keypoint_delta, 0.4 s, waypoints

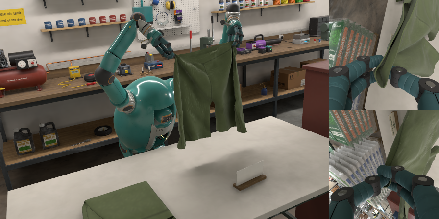R 17 223 1375, 63 69 -36, -21 59 78, 0, tips 0 -1 142, 12 -1 143, -12 8 147. L 331 224 1521, -12 69 -71, -49 59 65, 0, tips 0 4 141, 12 -8 144, -12 -7 144. Base. Camera 781, -3 33 94, 100 8 0

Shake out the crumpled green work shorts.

R501528495501500500501500500t500521486i500486492m500476487 L500529495501501501501501501t500481488i500518491m500517491 B499500500
